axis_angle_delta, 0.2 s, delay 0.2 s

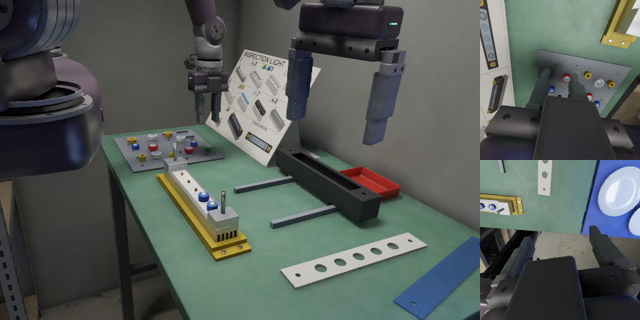R 368 -332 288, 0 1 -100, 28 -96 -1, 94. L 454 237 121, -1 -1 -100, -100 -2 1, 34. Base. Camera 81 -643 405, 44 81 -39, 89 -46 5

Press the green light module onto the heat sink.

right position: 0.0 0.0 0.0; rotation: -0.75 0.66 0.00 0.1
left position: 2.5 5.3 -5.6; rotation: 0.88 -0.47 0.01 0.6
base: 0.0 0.0 0.0
